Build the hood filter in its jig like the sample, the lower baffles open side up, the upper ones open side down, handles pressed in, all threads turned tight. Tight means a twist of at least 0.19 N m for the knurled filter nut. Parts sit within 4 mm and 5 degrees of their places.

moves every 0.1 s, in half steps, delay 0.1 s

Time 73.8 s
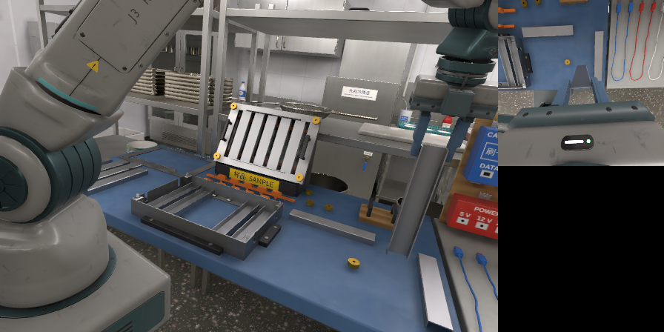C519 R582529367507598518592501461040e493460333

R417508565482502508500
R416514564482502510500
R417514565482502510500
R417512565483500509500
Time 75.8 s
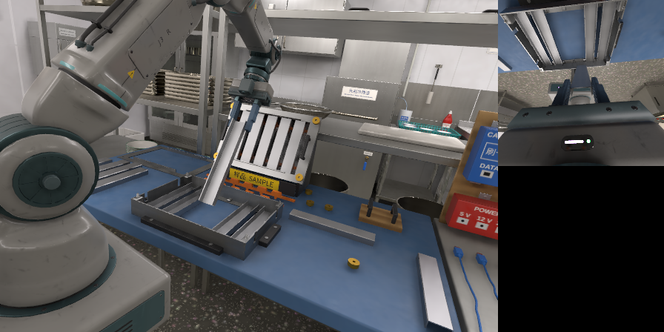C519 R497540433478587455590500455040e479465380

hold
hold
R500498500
hold
hold
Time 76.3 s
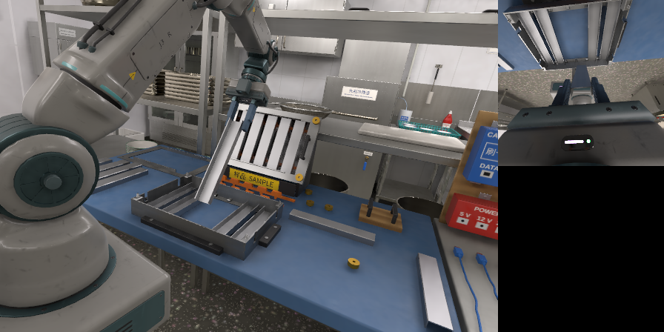C519 R495540434477586455589500455040e479466381

R497524494
R496548486497500501500
R494554483
R491546481
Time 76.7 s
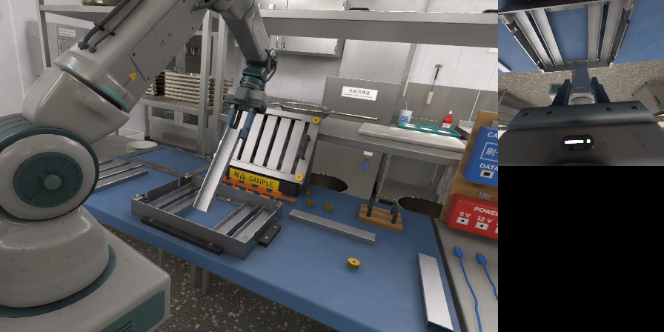C519 R495547432477586454589500455040e479467381

R491536481
R491526483
R494518487
R494512487e505498491
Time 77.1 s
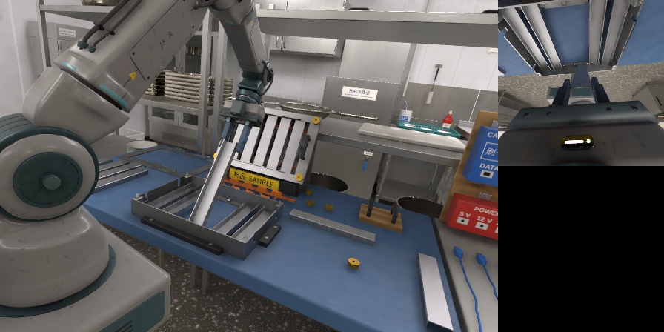C519 R493555428477586454589500455040e480466380

R494512487
R494514487
R495512492
R499512497
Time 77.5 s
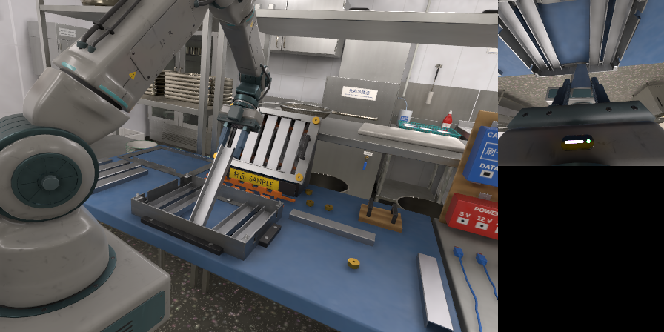C519 R491558425477586454589500455040e480466379

R506518510
R510528522497500501500
R516544532497500501500
R519556535496500502500
